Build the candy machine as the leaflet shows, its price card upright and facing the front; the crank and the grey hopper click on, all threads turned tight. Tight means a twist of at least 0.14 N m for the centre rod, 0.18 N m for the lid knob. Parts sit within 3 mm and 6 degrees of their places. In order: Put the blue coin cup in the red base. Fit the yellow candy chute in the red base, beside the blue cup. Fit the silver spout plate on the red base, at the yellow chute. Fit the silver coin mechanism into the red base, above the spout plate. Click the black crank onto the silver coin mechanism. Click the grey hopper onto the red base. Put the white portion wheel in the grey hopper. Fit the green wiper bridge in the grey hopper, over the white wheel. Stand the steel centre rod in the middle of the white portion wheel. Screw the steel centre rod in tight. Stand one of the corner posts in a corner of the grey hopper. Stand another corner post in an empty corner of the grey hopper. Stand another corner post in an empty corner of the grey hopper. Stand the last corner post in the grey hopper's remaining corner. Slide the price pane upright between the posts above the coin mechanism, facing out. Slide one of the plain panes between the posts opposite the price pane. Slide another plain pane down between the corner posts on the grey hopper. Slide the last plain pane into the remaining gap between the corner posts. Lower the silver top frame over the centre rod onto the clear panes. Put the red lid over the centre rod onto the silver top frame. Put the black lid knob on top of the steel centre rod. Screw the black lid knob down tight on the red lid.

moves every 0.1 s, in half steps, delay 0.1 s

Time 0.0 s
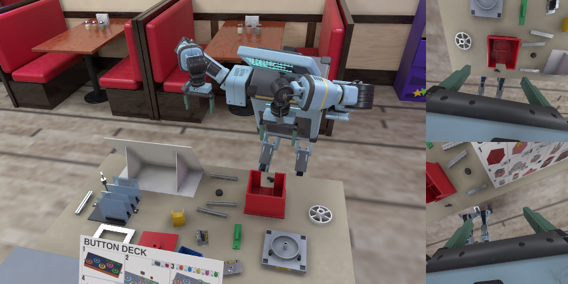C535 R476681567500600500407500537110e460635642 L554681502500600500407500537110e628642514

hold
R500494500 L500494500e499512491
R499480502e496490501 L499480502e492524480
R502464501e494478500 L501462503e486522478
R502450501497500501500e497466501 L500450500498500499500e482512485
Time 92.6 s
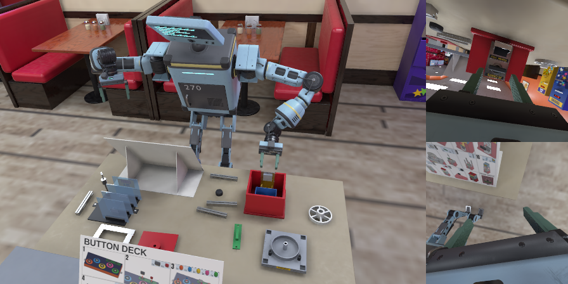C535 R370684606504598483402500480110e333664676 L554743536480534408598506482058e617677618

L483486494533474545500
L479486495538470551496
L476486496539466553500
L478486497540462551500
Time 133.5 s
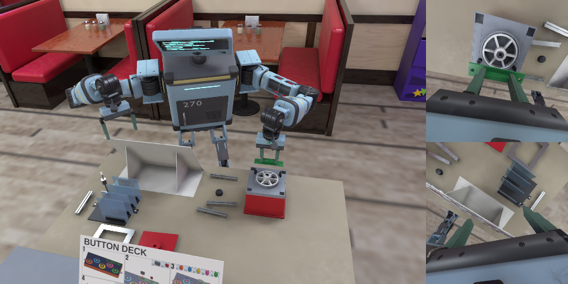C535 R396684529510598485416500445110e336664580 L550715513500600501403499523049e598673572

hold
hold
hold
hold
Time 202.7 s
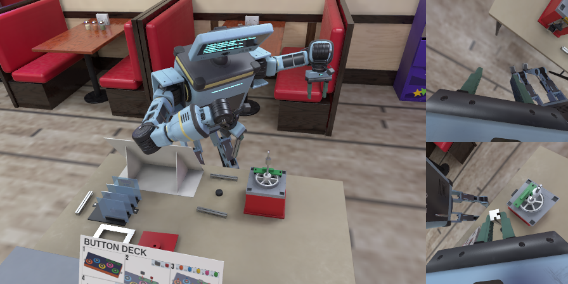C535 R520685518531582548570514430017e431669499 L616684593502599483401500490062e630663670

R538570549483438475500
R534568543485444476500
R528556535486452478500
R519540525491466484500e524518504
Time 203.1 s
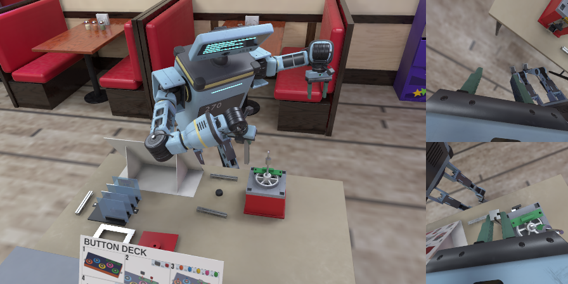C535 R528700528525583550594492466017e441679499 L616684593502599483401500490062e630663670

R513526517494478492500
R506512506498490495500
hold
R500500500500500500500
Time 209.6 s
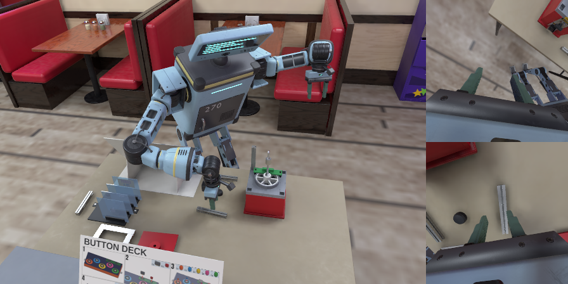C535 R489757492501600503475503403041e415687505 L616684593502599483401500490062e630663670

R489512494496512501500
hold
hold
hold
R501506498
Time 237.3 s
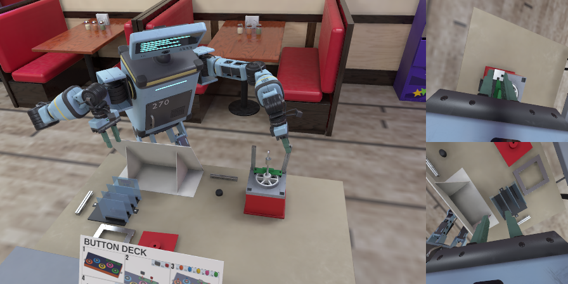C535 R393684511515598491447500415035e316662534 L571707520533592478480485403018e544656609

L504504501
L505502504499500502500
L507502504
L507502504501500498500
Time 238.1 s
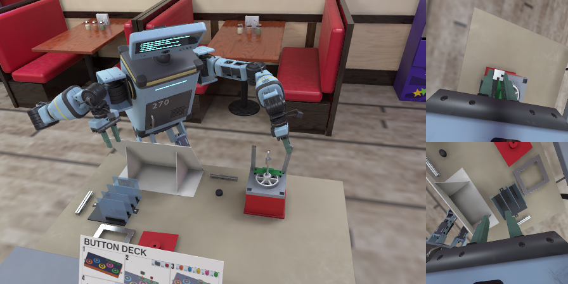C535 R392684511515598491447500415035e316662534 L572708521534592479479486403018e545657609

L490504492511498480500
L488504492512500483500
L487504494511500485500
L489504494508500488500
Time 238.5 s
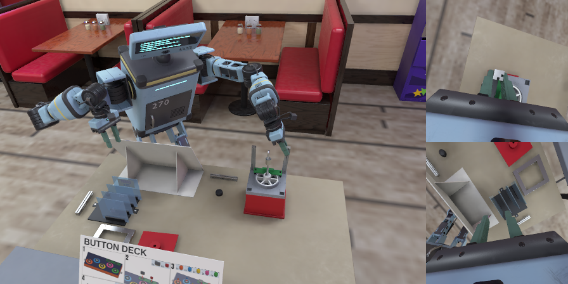C535 R392684511515598491447500415035e316662534 L569708519544589486478495402018e540657604

L491504495504500493500
L494506498
L496508499e496496494
L496508499
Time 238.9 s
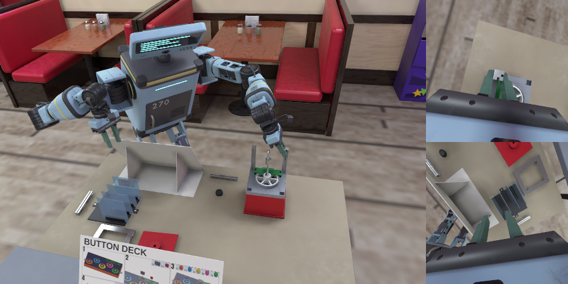C535 R393684511515598491447500415035e316662534 L568710518548587488478499402018e538657601

L496504499
hold
hold
L498504499501500503518
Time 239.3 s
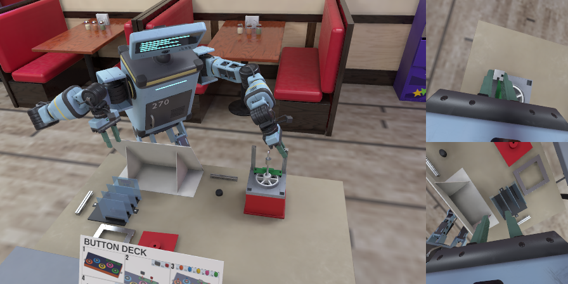C535 R393684511515598491447500415035e316662534 L567710518549586488479499402018e537657601

hold
hold
hold
L500498500
L496492501
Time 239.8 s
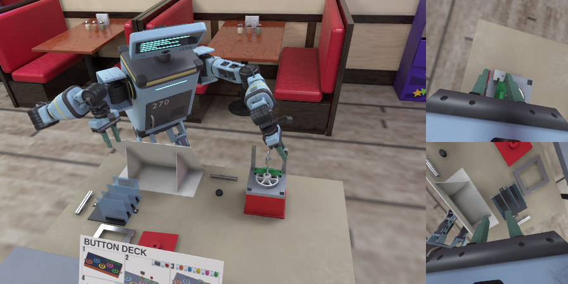C535 R393684511515598491447500415035e316662534 L567711518548587489479499402036e537657601

L489482502
L482466504
L477458505
L480464504
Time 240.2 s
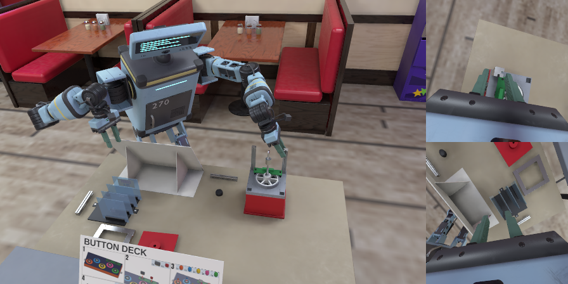C535 R393684511515598491447500415035e316662534 L565707518548587489479499402036e537655601

L486476504
L495488502
hold
L500500500
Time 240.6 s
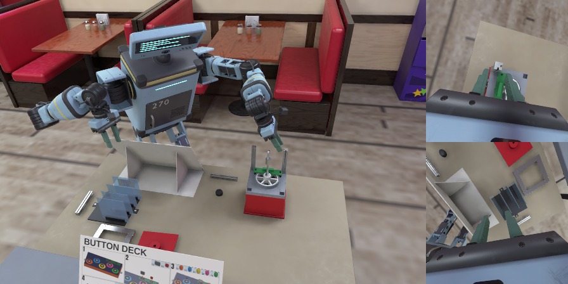C535 R393684511515598491447500415035e316662534 L562701519548587489479499402036e538652602

hold
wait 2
R492510497503504499500 L498498512502504501500
R485520495507510498503 L497496528503510503500
R473536493513516500500 L493490551507518504500
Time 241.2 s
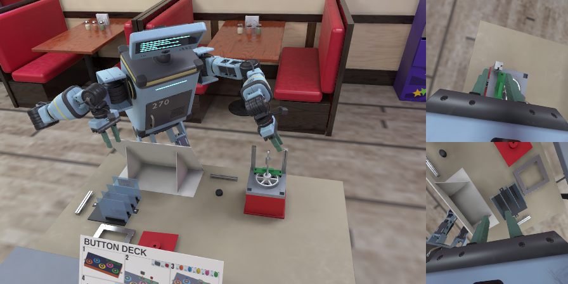C535 R392685511515598491446501416035e316662535 L562701520548587489478500403036e538651603

R461550489519522500500 L489486568510524508500e550474570
R450566485523528500500 L487484588513532511500
R443574483527532501500 L484482602515536511500
R441576482529534501500 L485480607515538511500
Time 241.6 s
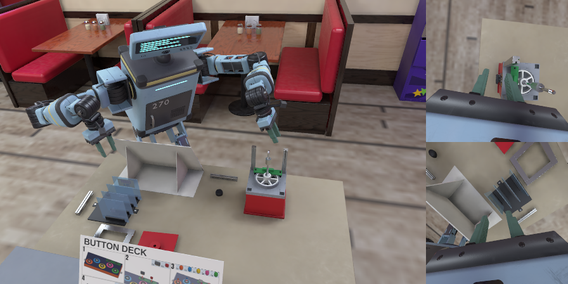C535 R384695508515599502433512426038e310663541 L560698534541590486460504408036e549647617

R441576480527534503503 L485482607515538511500
R441578480528534505500 L484482609513540511500e535494603
R441578482527534507500 L482482608511540512500e528496609
R441576482527534509500 L483480606511540512500
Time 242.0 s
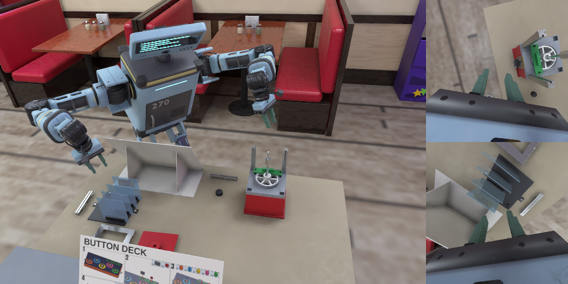C535 R371712504516597520417524450041e306664546 L556694557531594485436509424036e559646640

R441576482528534512500 L485482607511540510500
R443574481528532512500 L485480607509540511500
R441576480527530513500 L484480609507542511500
R441576480526530515500 L485478607507542511500
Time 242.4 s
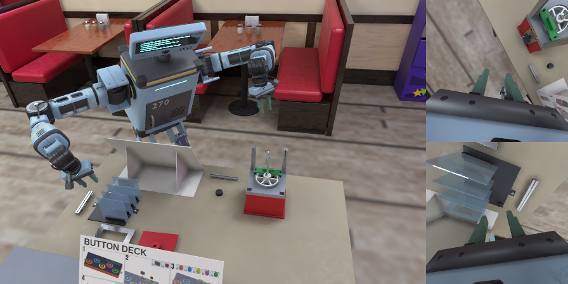C535 R358729500516592536406525477041e308666544 L553690580519597483415507447036e562648662

R439576481528530518500 L483480606505540510500
R441576480528530518500 L485482594503536510500
R443574481525528519500 L487484580504532508500
R449566483523524518500e550540458 L491488558504524506500
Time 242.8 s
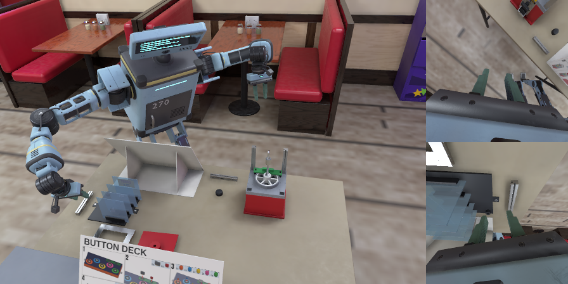C535 R345745496515584551401516504041e314672537 L550685602508598482404503474036e561654684

R456556485520520515500 L493494538502516505500
R469540485515514511500 L498498518
R479528493509510510500
R491514497
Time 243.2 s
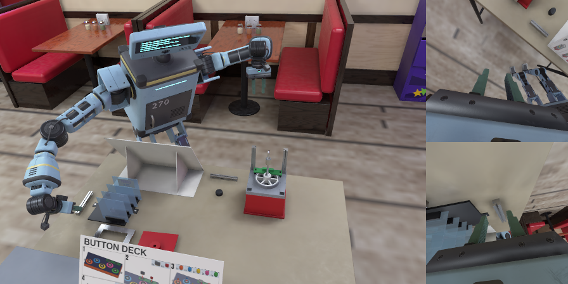C535 R336757493515577562402503521041e325681529 L548684611502598483401500486036e558657692

hold
hold
hold
R503504503500496500500
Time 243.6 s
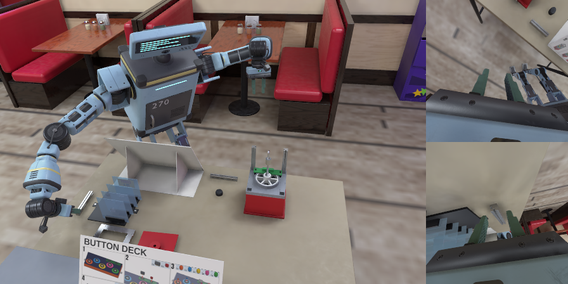C535 R335759493515577563403500523041e327683528 L548684611502599483401500486036e558657691

R505508510500492500500
R507516517500490500500
R507520522500490500500
R507522522500492500500
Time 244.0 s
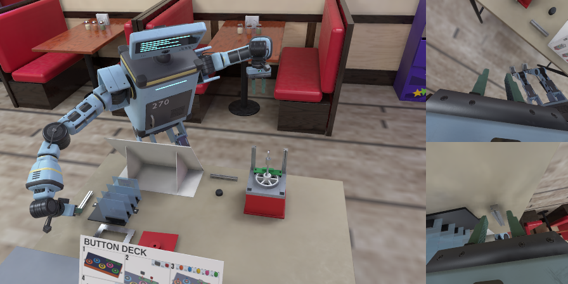C535 R336761495511577563401500517041e326683529 L548684611502599483401500486036e558657691

R504520518
R502516513
R501510509
hold
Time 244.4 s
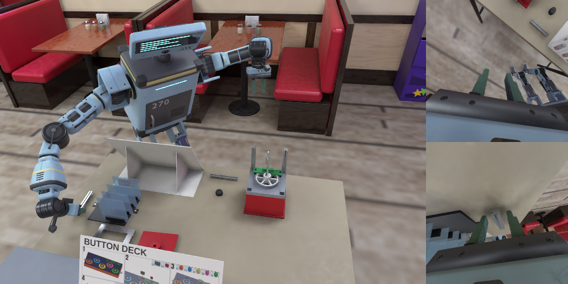C535 R337765499509577564401500514041e324683530 L548684611502599483401500486036e558657691

R500502500
R500502500500500500460
R500500500
hold
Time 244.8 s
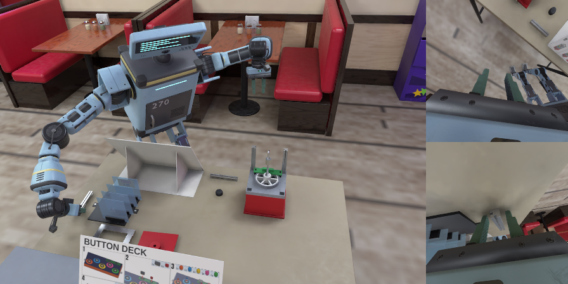C535 R337766499510577564401500515030e324684530 L548684611502599483401500486036e558657691

hold
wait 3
R500494500
R500486500
R500474500
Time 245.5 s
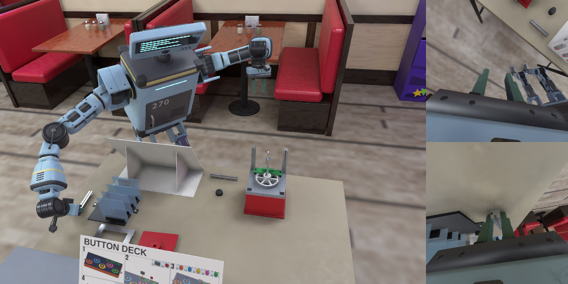C535 R337765499509577563401500515017e324683530 L548684611502599483401500486036e558657691

R500468500
R500470500
R500480500
R502490501
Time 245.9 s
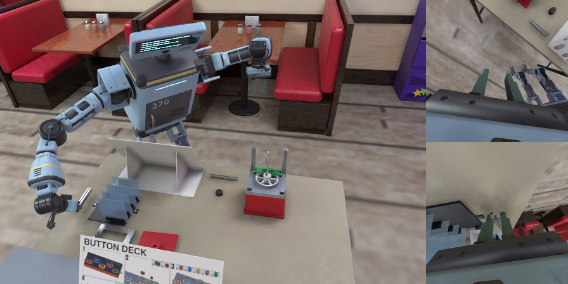C535 R336760499509577563401500515017e321680531 L548684611502599483401500486036e558657691

R500496500
hold
hold
R506490500499496496500
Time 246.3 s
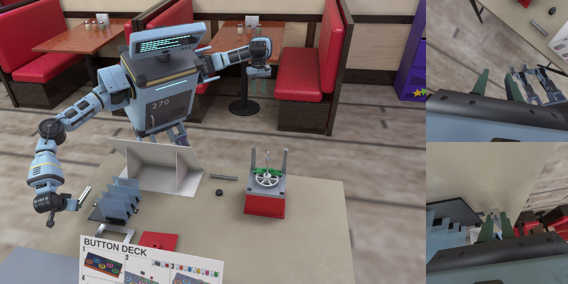C535 R337758499510577563401500515017e321680532 L548684611502599483401500486036e558657691

R515476501499492491500
R525456502495488484500
R535440501493484477500
R546422503491480471500
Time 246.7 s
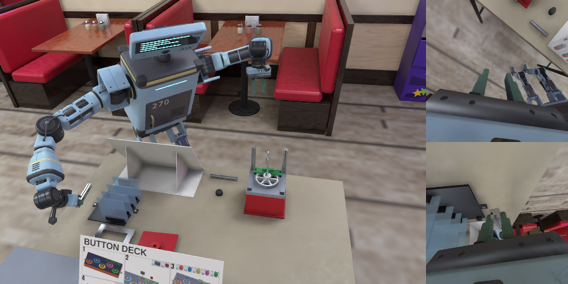C535 R340752499512578562401509507017e319677533 L548684611502599483401500486036e558657691

R552412503488478466500
R554408504487476464500
R554408504487476464500
R554408504486474466500
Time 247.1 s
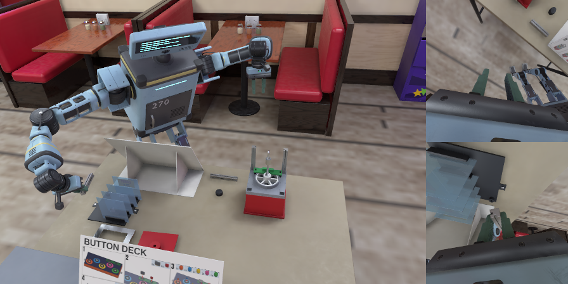C535 R352733500521579557406533488017e313671538 L548684611502599483401500486036e558657691

R554410504484474467500
R560418504484476467500
R566426504484476467500
R577444503481474468500
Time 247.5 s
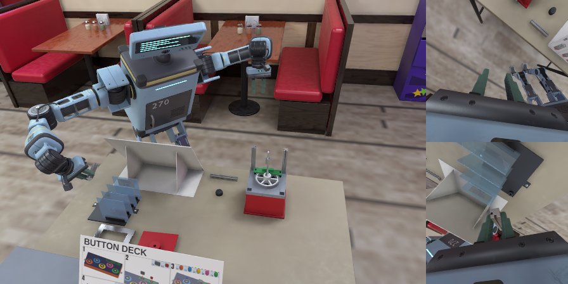C535 R364714500530580552421552467017e311667540 L548684611502599483401500486036e558657691

R587462504479474470500
R599480506479474470500
R606492506479474470500e521504475
R606498506478474471500
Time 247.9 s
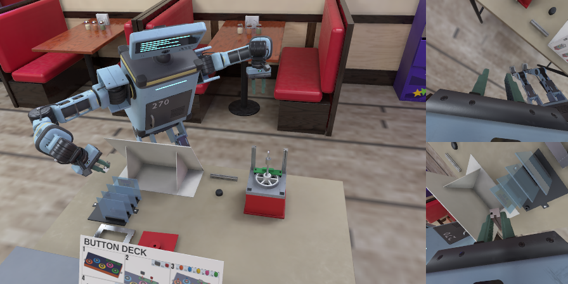C535 R384707502539580546443560444017e313667537 L548684611502599483401500486036e559657691

R607500507476476471500
R607502507476476473500
R606502506476476473500
R606506504473476474500
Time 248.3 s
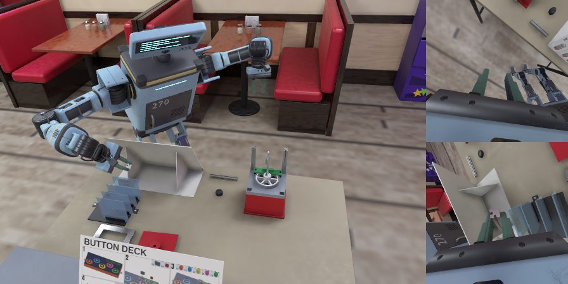C535 R407707503547579540468557424017e320669531 L548684611502599483401500486036e559657691

R604512506473476474500e544514469
R603522508472476476500e546516469
R600534504470476475500e548522472
R596546503470476477500
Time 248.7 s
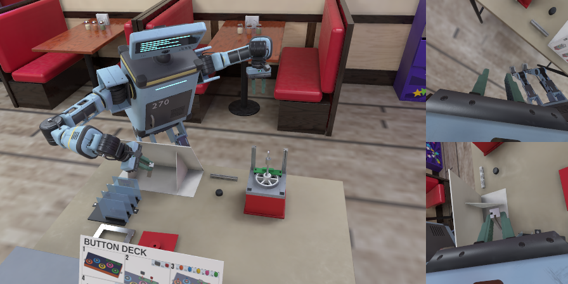C535 R429710504555577533493544410017e330673524 L548684611502599483401500486036e559657691

R590550503470478477500 L500498500
R579548504473482480500
R567542502476484483500
R550532502480488489500
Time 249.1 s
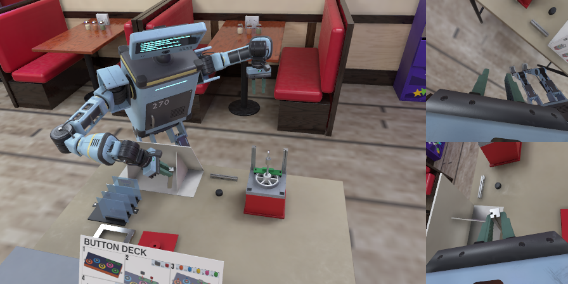C535 R448720505562574527513523404017e340680519 L549684611502599483401500486036e559657691

R532522500487492494500
R513510500
R503504499
hold
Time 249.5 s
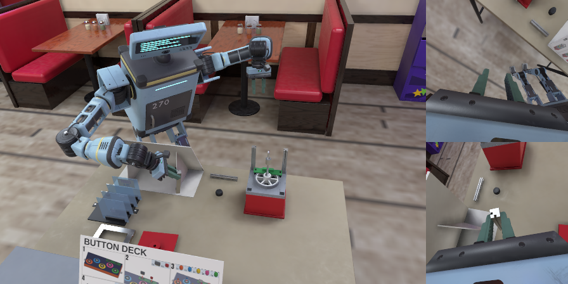C535 R454724506564573524519515403017e345683518 L548684611502599483401500486036e559657691

hold
R500498500 L500498500
R500486500498500499500e500504506 L500488500498500499500e500494500
R500466500e502506511 L500470500e500484500
R501448498499500497500e505500516 L499454502498500499500e499474496
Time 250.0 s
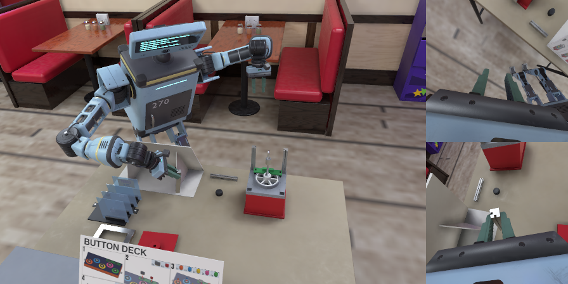C535 R454722506564573524519514403017e346684518 L548682611502598482401500486036e559657691

R501442498499500497500e509492518 L499444502e501470492
R501444498e511482518 L497446501499500497500e498466493
R500452500e511478518 L497452501e497464497
R500458500e511476518 L500458500e496466499
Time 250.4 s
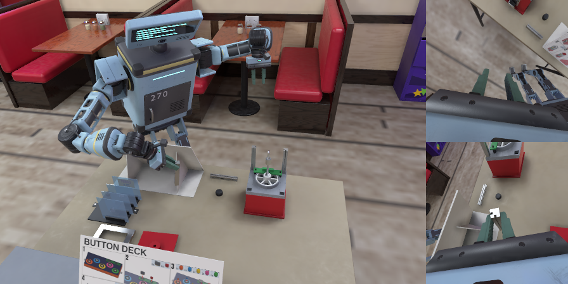C535 R454709505565573523520513403017e347682521 L548670611504598481401501486036e558650690

R500464500e512478521 L500462500e495470496
R499472502e514482526 L500470500e493474496
R499486502501500503500e517488531 L501482498503500503500e491478497
R499506502e516506522 L503500497e496498492
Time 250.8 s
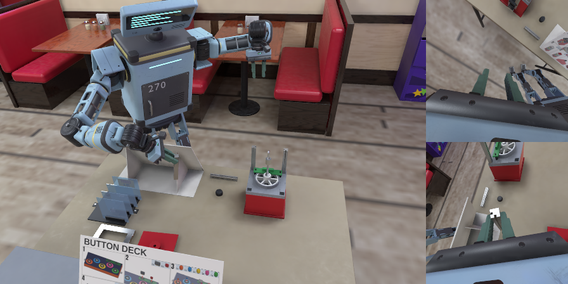C535 R454701505565573523520513403017e350677526 L548662611503598481401501486036e557644689

R499514502e509514511 L503510497
hold
hold
R498494499500500500500
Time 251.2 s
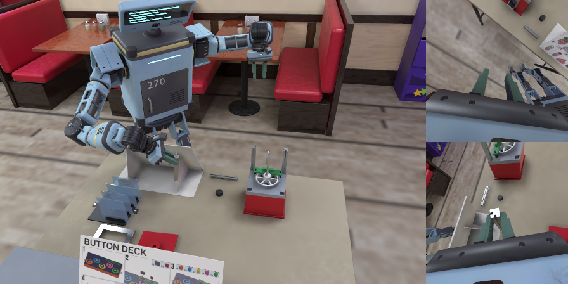C535 R454703506564573524520514403017e352679529 L549663610502598482401500486036e557643689

hold
B501502499
B502504498
B503507496
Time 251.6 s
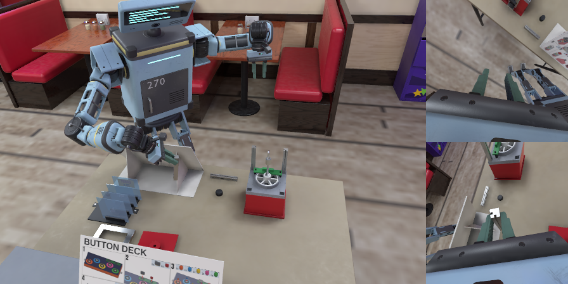C535 R454703505564573524519514403017e353678530 L549663610502598482401500486036e558643688

B504510495
B505513494
R502498501 B506516492
B508519490
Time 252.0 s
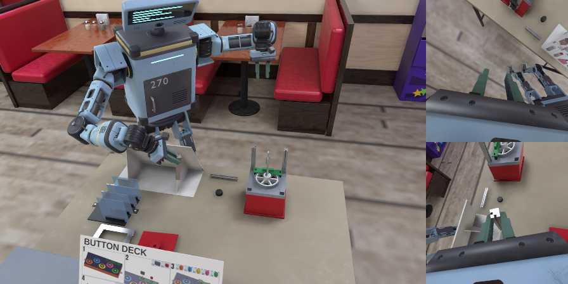C535 R457703506564573522517514403017e356678532 L554663609502598482401500488036e564643687

B509521489
B510523488
B511526487
B512528486
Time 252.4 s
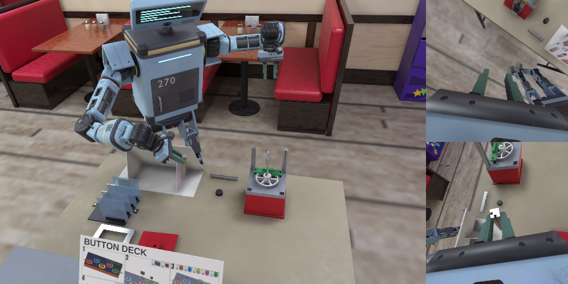C535 R462703506565573520514514402017e361678535 L562663606501598482400500491036e573643685

B512530485
B513532483
B514534482
B515535482
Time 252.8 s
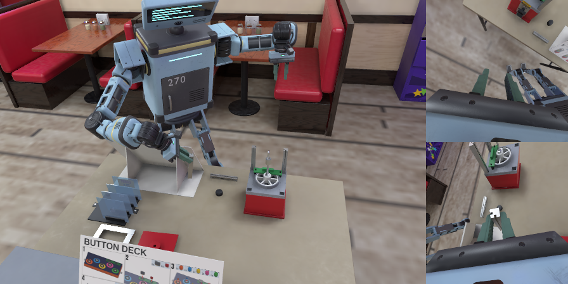C535 R470703507566573517510514402017e370678540 L575663602501598482400500496036e588643680

B516536482
B516537481
B516538480
B516539480
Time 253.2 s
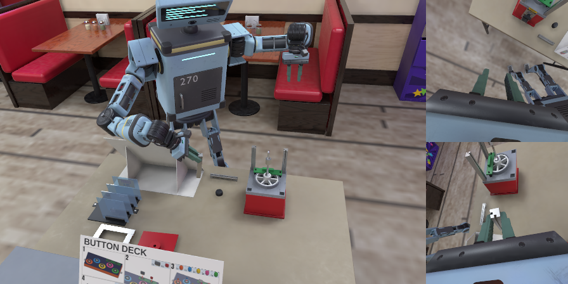C535 R479703507567573514504514401017e381678546 L589663596500598482400500502036e607643673

B517540480
B517540479
B517540479
B517539480
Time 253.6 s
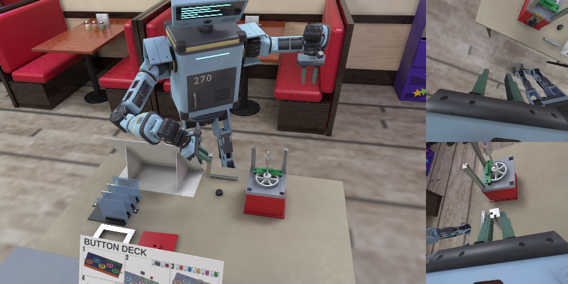C535 R489703507568573509498514401017e394678551 L605663589498598482400500508036e627643664

B516539480
B516538480
B516538481
B515536482
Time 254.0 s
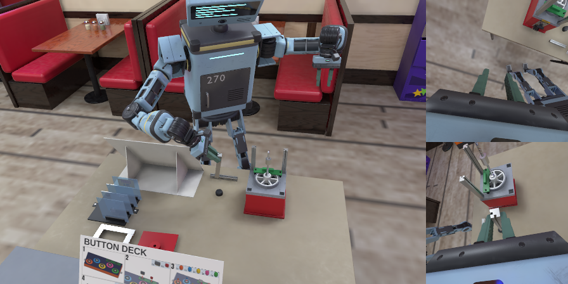C535 R499703506568573505492514401017e406678556 L619663581497598482401500514036e646643655

B515535482
B514534482
B514533483
B513530484
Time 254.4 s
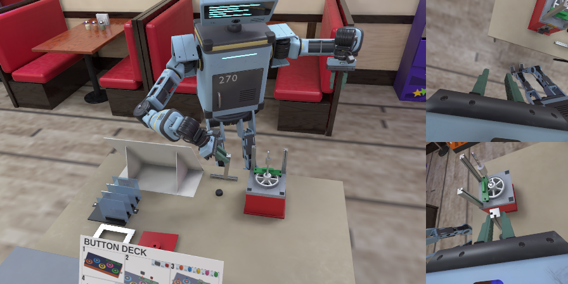C535 R508703504568573502487514402017e418678559 L632663573496598483402500519036e663643645

B512528486
B511526487
B510524488
B509521489
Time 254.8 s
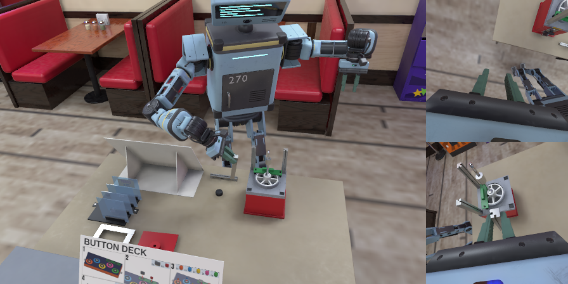C535 R515703503568573499483514403017e428678562 L641663566496598483403500523036e676643636

B507519490
B506516492
B505513493
B504510495
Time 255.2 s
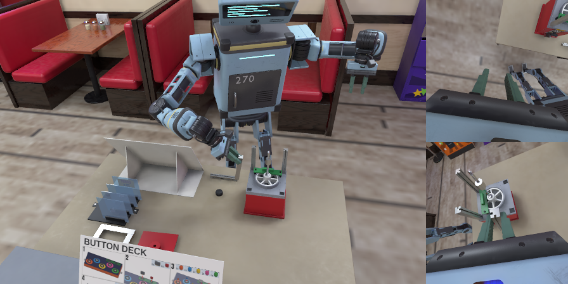C535 R519703502568573497480514403017e434678563 L648663561495598483403500526036e685643630

B503507496
B502505498
hold
hold
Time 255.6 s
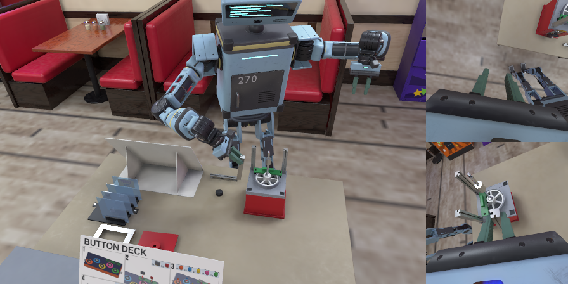C535 R521703501568573496479514403017e437678564 L650663559495598483404500527036e688643628

hold
hold
hold
R500498500
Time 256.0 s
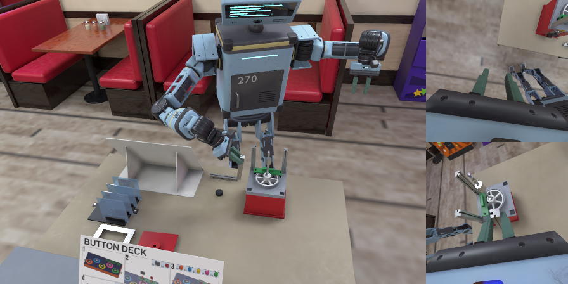C535 R521703501568573496479514403017e437678564 L650663559495598483404500527036e688643628

R500486500
R500470500
R500448500
R500428500
